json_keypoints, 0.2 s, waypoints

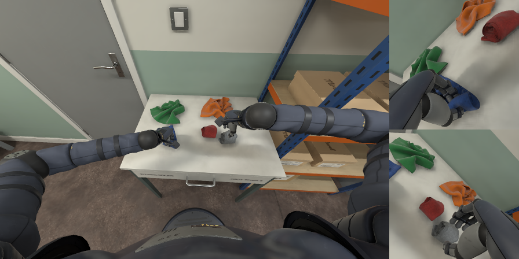R 453 -181 963, 0 0 -100, 100 5 0, 35, tips 15 22 124, 21 72 125, 4 71 125, -13 72 122, -27 74 109. L 507 89 823, 6 -3 -100, -94 32 -7, 13, tips 15 -32 125, 21 -59 127, 4 -60 125, -13 -58 122, -27 -58 110. Base. Head -5 52. Camera 124 -7 1407, 61 -5 -79, -9 -100 0
{"right": {"points": [452.3, -181.2, 1082.8, 425.5, -182.3, 962.7, 480.0, -179.6, 962.9], "thumb": [15.1, 21.8, 124.3], "index": [21.0, 71.7, 125.3], "middle": [4.1, 71.1, 125.3], "ring": [-12.6, 71.8, 121.5], "little": [-27.3, 74.1, 109.0]}, "left": {"points": [499.3, 92.8, 942.6, 491.4, 94.8, 821.8, 522.5, 84.2, 824.1], "thumb": [15.1, -31.7, 125.0], "index": [21.2, -59.1, 126.6], "middle": [4.0, -60.3, 124.8], "ring": [-13.0, -57.6, 121.9], "little": [-27.4, -58.4, 109.6]}, "base": [0.0, 0.0, 0.000], "head": [-0.088, 0.907]}

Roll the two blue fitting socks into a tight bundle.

{"right": {"points": [452.8, -181.2, 1082.6, 425.8, -182.3, 962.5, 480.6, -179.6, 962.7], "thumb": [15.2, 21.9, 124.3], "index": [21.3, 72.2, 125.6], "middle": [4.4, 72.1, 125.3], "ring": [-12.5, 71.4, 121.5], "little": [-28.2, 74.2, 109.4]}, "left": {"points": [498.5, 93.4, 939.0, 493.1, 94.3, 818.7, 512.0, 87.7, 819.5], "thumb": [15.3, -34.7, 124.2], "index": [21.0, -54.0, 124.9], "middle": [4.0, -52.4, 124.8], "ring": [-12.1, -47.9, 121.8], "little": [-27.8, -49.5, 109.6]}, "base": [0.0, 0.0, 0.001], "head": [-0.086, 0.907]}
